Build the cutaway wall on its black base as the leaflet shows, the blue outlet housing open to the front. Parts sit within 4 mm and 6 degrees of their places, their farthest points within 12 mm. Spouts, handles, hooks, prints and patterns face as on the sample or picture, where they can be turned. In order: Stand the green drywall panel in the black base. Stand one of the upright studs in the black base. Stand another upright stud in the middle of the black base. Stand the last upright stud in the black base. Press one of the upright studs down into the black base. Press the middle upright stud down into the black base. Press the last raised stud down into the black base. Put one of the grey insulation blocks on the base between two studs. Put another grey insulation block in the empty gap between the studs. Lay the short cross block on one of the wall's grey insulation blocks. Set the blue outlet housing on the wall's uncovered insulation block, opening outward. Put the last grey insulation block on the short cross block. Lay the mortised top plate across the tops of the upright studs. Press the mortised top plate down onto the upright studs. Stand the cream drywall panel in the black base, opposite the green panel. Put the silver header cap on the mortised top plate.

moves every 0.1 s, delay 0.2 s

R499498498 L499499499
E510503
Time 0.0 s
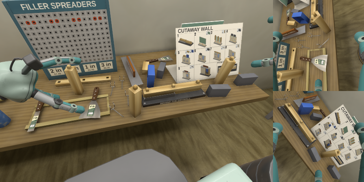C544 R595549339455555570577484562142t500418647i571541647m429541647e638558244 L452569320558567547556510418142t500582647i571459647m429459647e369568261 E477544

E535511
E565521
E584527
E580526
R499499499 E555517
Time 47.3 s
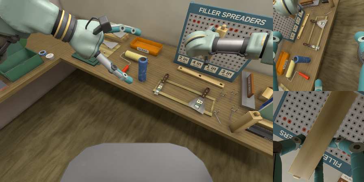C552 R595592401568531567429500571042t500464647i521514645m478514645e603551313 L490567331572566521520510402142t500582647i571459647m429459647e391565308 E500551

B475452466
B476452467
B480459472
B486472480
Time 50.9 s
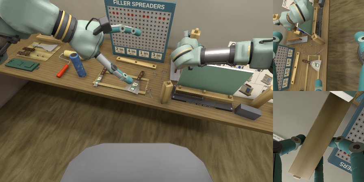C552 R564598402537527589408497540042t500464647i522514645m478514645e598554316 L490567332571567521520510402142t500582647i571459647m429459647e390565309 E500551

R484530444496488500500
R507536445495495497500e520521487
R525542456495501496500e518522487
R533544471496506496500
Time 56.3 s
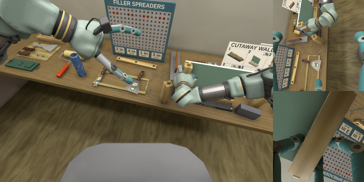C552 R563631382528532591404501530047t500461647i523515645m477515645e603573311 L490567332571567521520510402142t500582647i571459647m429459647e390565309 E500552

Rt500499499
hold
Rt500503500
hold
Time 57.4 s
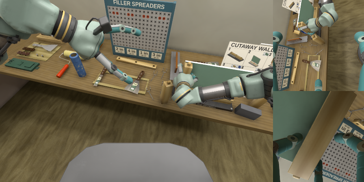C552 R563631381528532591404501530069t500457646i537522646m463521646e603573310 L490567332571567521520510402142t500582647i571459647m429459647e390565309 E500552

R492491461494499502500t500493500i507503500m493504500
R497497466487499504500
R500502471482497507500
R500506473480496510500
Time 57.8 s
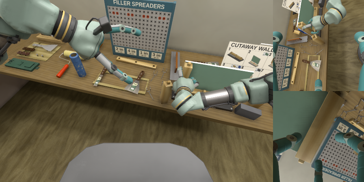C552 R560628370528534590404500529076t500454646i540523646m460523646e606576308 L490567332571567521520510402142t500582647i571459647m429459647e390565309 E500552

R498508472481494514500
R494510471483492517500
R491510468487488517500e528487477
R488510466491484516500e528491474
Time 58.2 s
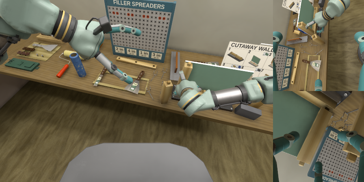C552 R560630362520553582404497526084t500450646i543525646m457525646e612571305 L490567332571567521520510402142t500582647i571459647m429459647e390565309 E500552

R485512466497481513500
R483515468502479509500
R482517472509479504500
R482516476514481499500
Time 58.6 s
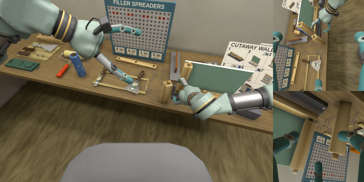C552 R556634352499564577402482513084t500450646i544525646m457525646e620568297 L490567332571567521520510402142t500582647i571459647m429459647e390565309 E500552

R484513481519484495500
R485509485521487493500
R487505488522490491500
R489502490521493491500e489528500
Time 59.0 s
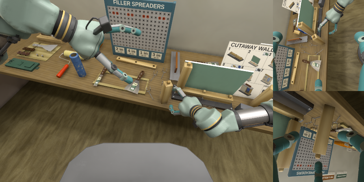C552 R550639345481555582402481491084t500450646i544525646m456525646e623575291 L490567332571567521520510402142t500582647i571459647m429459647e390565309 E500552

R491501492518495492500
R493500494515497493500
hold
R498499497
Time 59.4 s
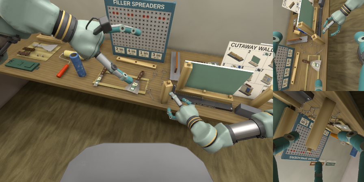C552 R547641342478538590403494479084t500450646i544525646m456525646e621584290 L490567332571567521520510402142t500582647i571459647m429459647e390565309 E500552

hold
hold
R500499498501500500500
hold
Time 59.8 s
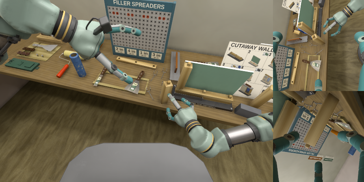C552 R546641341478531592403499477084t500450646i544525646m456525646e620588290 L490567332571567521520510402142t500582647i571459647m429459647e390565309 E500552

hold
hold
R495503512500501500500t500501500i499500500m501499500
R491507525500502499500t500505500i494497500m506497500
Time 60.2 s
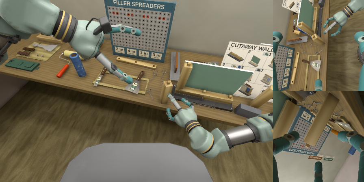C552 R546641341478531593403499477084t500450646i544525646m456525646e620588290 L490567332571567521520510402142t500582647i571459647m429459647e390565309 E500552

R487510537t500501500i499500500m501500500e478501524
R488511541500502499500t500505500i493496500m506496500e476500525
R489511538t500499500i501501500m499501500e478498523
R491509533e481498519
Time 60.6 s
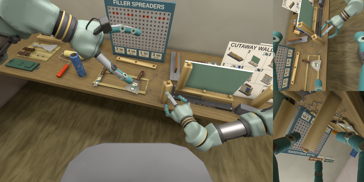C552 R543643349479531593402500478078t500453646i541523646m459524646e616589293 L490567332571567521520510403142t500582647i571459647m429459647e390565309 E500552

R493508527
R495507523
R496506521
R496505520
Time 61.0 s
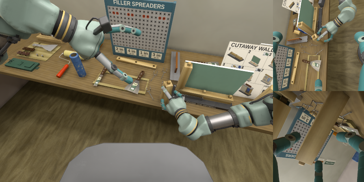C552 R541647359480531593402500479079t500452646i541524646m459524646e610588299 L490567332571567521520510402142t500582647i571459647m429459647e390565309 E500551

R496503514
hold
hold
Rt500504500i496498500m503498500
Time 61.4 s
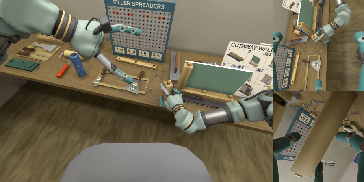C552 R540649365480531593402500479079t500452646i541524646m459524646e607589302 L490567332571567521520510402142t500582647i571459647m429459647e390565309 E500552

Rt500512500i490494500m510494500
Rt500512500i490494500
Rt500512500i490494500m510494500
Rt500504500
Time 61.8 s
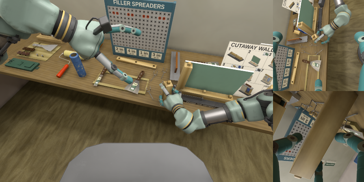C552 R539649365480531593402500479067t500459647i536521646m464521646e607589302 L490567332571567521520510402142t500582647i571459647m429459647e390565309 E500552

Rt500504499i495497499m505497499
Rt500509497i491494497m509494497
Rt500514496i486491495m514491495
Rt500514496i488491496m511491496
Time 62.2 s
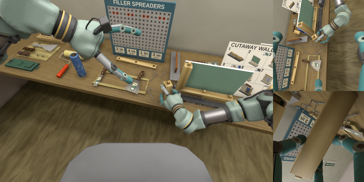C552 R540649365480531593402500479052t500465647i529518646m471518646e607589302 L490567332571567521520510402142t500582647i571459647m429459647e390565309 E500552

Rt500517495i491490496m509490496
Ri496490498m505490498
Rt500516496i497489498m504489498
Rm503489498
Rt500516495i498488497m503488497
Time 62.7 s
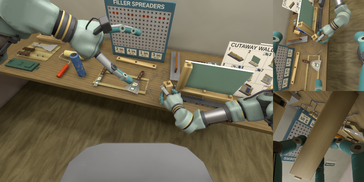C552 R539649365480531593402500479042t500466646i521516644m479516644e607589302 L490567332571567521520510402142t500582647i571459647m429459647e390565309 E500552

hold
R500497499i499488497m502488497
R500491499
R501483499500501500500i500488498m501488498
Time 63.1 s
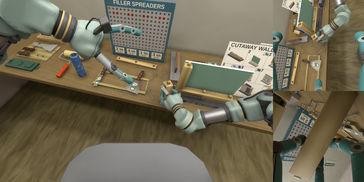C552 R539649365480531593402500479042t500465647i521515644m479515645e607589302 L490567332571567521520510402142t500582647i571459647m429459647e390565309 E500552

R505472498500502501500e507484501
R511466497501504501500i500489498m499488498e512482498
R527465494501508501500e520481491
R543468491501512501500e527484482
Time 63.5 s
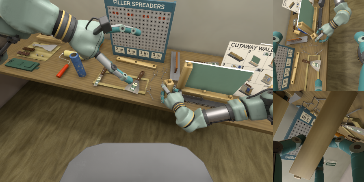C552 R540644365481531593402500480042t500464647i522514645m479515645e608587302 L490567332571567521520510402142t500582647i571459647m429459647e390565309 E500552

R557472489501515500500e533484475
R565476489500516500500e535485469
R568479492500516499500e533483469
R569480498500516499500e530480471
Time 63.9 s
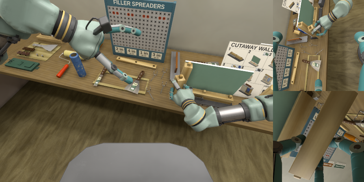C552 R553634363493530595400499492042t500464647i522514645m478515645e616581298 L490567332571567521520510402142t500582647i571459647m429459647e390565309 E500552

R569481507500517499500e524480476
R567482514500517499500e519481480
R563484519500516499500e514483485
R557486520501515499500e510486490
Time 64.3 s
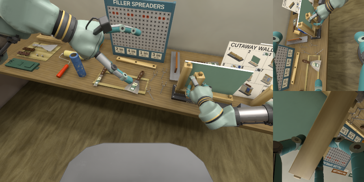C552 R575629363509531595400500510042t500464647i522514645m478515645e626575288 L490567332571567521520510402142t500582647i571459647m429459647e390565309 E500551

R548490518501512500500e506489494
R538493515501510501500
R525497511500507501500
R514499508
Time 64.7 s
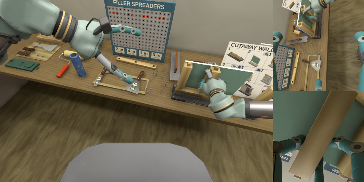C552 R593626369524530592403501525042t500464647i522514645m478515645e630571283 L490567332571567521520510402142t500582647i571459647m429459647e390565309 E500552

R507501505
R503502503
hold
R499501500
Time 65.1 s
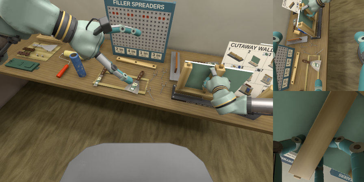C552 R598626372528530591404500529042t500464647i522514645m478515645e630570283 L490567332571567521520510402142t500582647i571459647m429459647e390566309 E500552

hold
hold
hold
R498501499500501499500t500519494i501489499
R497505499500502499500
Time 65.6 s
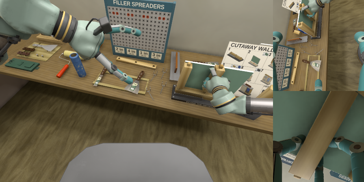C552 R599627372528531591404500529042t500464647i522514645m478515645e630570283 L490567332571567521520510402142t500582647i571459647m429459647e390566309 E500552

R497507499
R498508499
R499507499
R499507499
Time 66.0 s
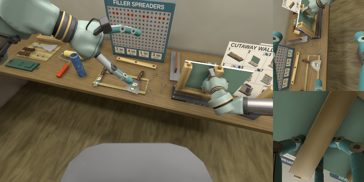C552 R598628372529531591405500531042t500464647i522514645m478515645e629571285 L490567332571567521520510402142t500582647i571459647m429459647e390566309 E500552

R499507499
R499506499
R499504499
hold
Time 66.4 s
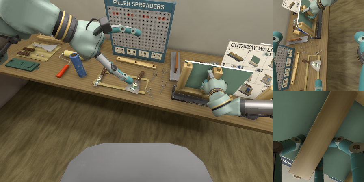C552 R598631373530530591405501531042t500464647i522514645m478515645e628573285 L490567332571567521520510402142t500582647i571459647m429459647e390566309 E500551

hold
R500499500500500500500
hold
hold
hold
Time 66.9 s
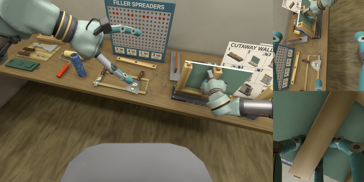C552 R598631373530530591405501531042t500464647i521514645m477514645e628574286 L490567332571567521520510402142t500582647i571459647m429459647e390566310 E500552

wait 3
R499498499
hold
hold
Rt500511497i499496499m501496499
Rt500501500i500499500m500499500
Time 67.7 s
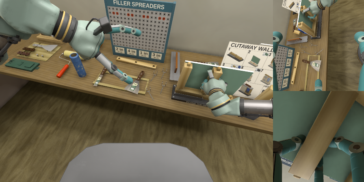C552 R598631373530530591405501531043t500464647i522514645m478515645e628574286 L490567332571567521520510402142t500582647i571459647m429459647e390566309 E500552

Rt500499500i501501500m499501500
Rt500497500i503501500m497501500
Rt500497500i504501500m496501500
Rt500494500i511505501m490504501
Rt500493499i513506501m489505501
Rt500497499i511505501m490504501
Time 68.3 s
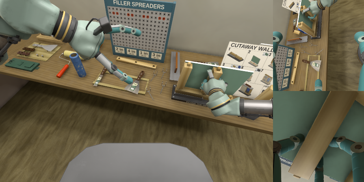C552 R598631373530530591405501531050t500460647i524516645m475516645e628574285 L490567332571567521520510402142t500582647i571459647m429459647e390566309 E500552

hold
Rm496501501
Rt500501500
Ri501500500
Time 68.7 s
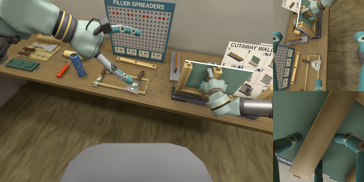C552 R598631373530530591405501531068t500456646i536521646m464521646e628574285 L490567332571567521520510402142t500582647i571459647m429459647e390566309 E500552

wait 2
R496497488500500501500
R493496476
R489492463
R488489456499500501500t500496500i504502500m496503500
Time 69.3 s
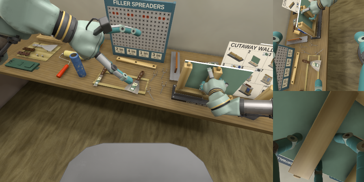C552 R598631372530530591405501531070t500457646i537521646m463521647e628574285 L490567332571567521520510402142t500582647i571459647m429459647e390566309 E500552

R494492456495502505500t500493500i507504500m494504500e512495482
R503498460490505510500
R513505465486507515500
R520509469485509518500
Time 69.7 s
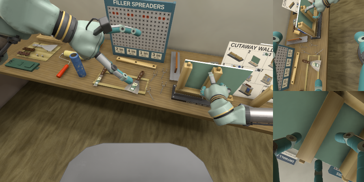C552 R595629361529532590405499531076t500453646i540523646m460523647e631574280 L490567332571567521520510402142t500582647i571459647m429459647e390566309 E500551

R528512473485511519500
R536513476487513519500
R548515479489515517500
R559516482491516513500
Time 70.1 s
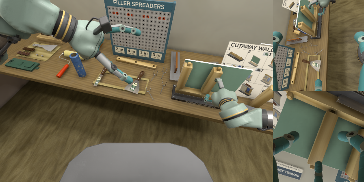C552 R600632351530550581409489540084t500450646i543525646m457525647e636569271 L490567332571567521520510402142t500582647i571459647m429459647e390565309 E500551

R567515484494515508500
R572514487497513503500
R574512489501511496500
R574510491504509490500e503498487
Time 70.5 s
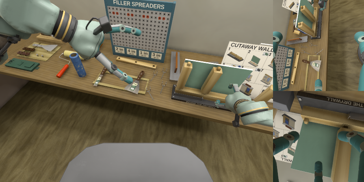C552 R617637345533563570419480556084t500450646i543525646m457525647e641565260 L490567332571567521520510402142t500582647i571459647m429459647e390565309 E500552

R569506493507507484500
R561503494509506480500
R550501495510504477500
R540500495510503477500
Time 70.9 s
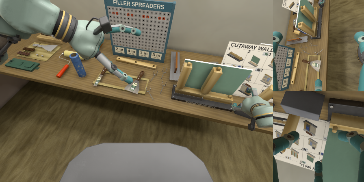C552 R640641342545558568425484564084t500450646i543525646m457525647e642564254 L490567332571567521520510402142t500582647i571459647m429459647e390566309 E500552

R530499496508502480500
R522498496507502484500
R513498496
R506498497503501494500
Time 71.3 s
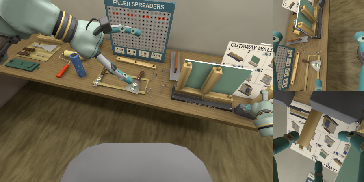C552 R655642341559539571425495566084t500450646i543525646m457525647e642567255 L490567332571567521520510402142t500582647i571459647m429459647e390566309 E500552

hold
hold
hold
hold
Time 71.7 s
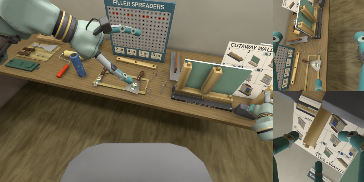C552 R658641340563531571425499566084t500450646i544525646m457525647e641569257 L490567332571567521520510402142t500582647i571459647m429459647e390566309 E500552

R506502507t500503500i497498500m503498500
R513505514t500507500i491495500m509495499
R519507521t500503500i496498500m504498500
R521508524499500500500t500499500i501500500m499501500
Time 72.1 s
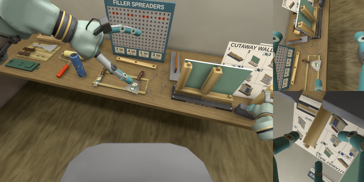C552 R659642341563531571425499567081t500451646i542524646m458524647e641569257 L490567332571567521520510402142t500582647i571459647m429459647e390566309 E500551

R521508525
R521508524t500498500i503502500
R518507521m498501500
R516506518
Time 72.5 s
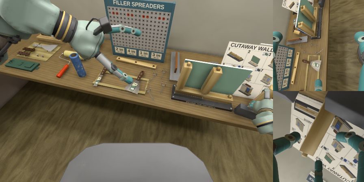C552 R666645348563531571425500567078t500452646i541523646m460524647e639572262 L490567332571567521520510402142t500582647i571459647m429459647e390566309 E500552

R514505515e492507519
R512504514e492506518
R512504513e491505519
R510503512e492507516
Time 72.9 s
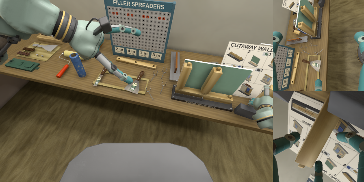C552 R671648354563531571425500567080t500452646i541524646m459524647e637574267 L490567332571567521520510402142t500582647i571459647m429459647e390565309 E500551

R507502508
hold
R501499501
Rt500504500i496498500m504498500
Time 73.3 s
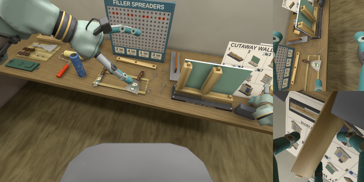C552 R675649358563531571425500567080t500452646i541524646m458524647e635576271 L490567332571567521520510402142t500582647i571459647m429459647e390566309 E500551

Rt500512500i490494500m510494500
Rt500512500i490494500m510494500
Rt500512500i490494500m510494500
Rt500504500i496498500m504498500
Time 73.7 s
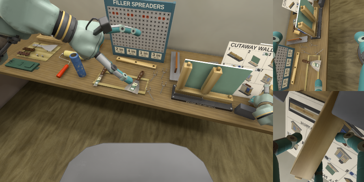C552 R675649358563531571425500567067t500459647i536521646m464521647e635576272 L490567332571567521520510402142t500582647i571459647m429459647e390566309 E500552

Rt500504499i495497499m506497499
Rt500509498i490494497m510493497
Rt500514496i485490494m515490494
Ri488491495
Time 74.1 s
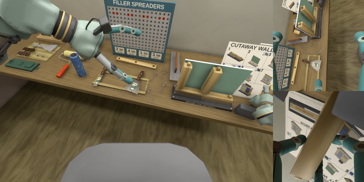C552 R675649358563531571425500567053t500465646i530518646m471518646e635576272 L490567332571567521520510402142t500582647i571459647m429459647e390566309 E500552

Rt500517495i491490497m510489496
Ri496490498m504489498
Rt500516495
Ri497489498m502488498
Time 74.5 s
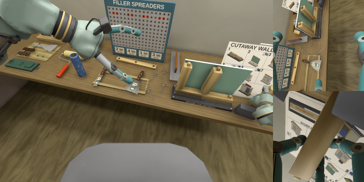C552 R675649358563531571425500567041t500466647i521516644m480516644e635576272 L490567332571567521520510402142t500582647i571459647m429459647e390566309 E500552

hold
Ri498488498m501488498
R499497499i492491496m509491496
R499491499
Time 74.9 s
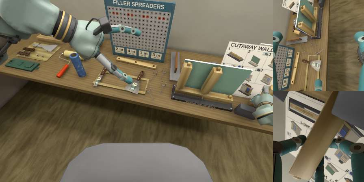C552 R675649358563531571425500567041t500465647i520516644m479515645e635576272 L490567332571567521520510402142t500582647i571459647m429459647e390566309 E500552

R499483499
R496472499
R491463498501498499500i496491497m504490496
R478458497501494499500
